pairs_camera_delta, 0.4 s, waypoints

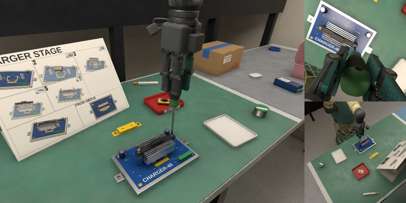R 60 -45 489, -4 86 51, 67 -36 65, 31. Base. Camera 440, 3 -86 -51

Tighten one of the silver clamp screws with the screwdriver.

position x=-1 y=-5 z=-6 rotation rx=+0.8 ry=-22.1 rz=-13.5 grip=-9 | base forward=+0 left=+0 turn_left=+0.0
